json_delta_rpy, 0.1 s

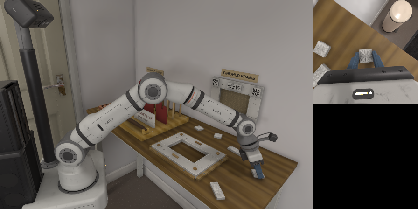R 776 -221 21, 38 -17 -91, -42 -91 0, 39. Base. Camera 184 -736 564, 26 89 -36, 96 -28 2

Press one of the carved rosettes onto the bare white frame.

{"arm": {"position": {"x": -6.3, "y": 2.1, "z": 8.9}, "rotation": {"roll": 0.0, "pitch": 0.0, "yaw": 1.5}, "grip": 0.27}}
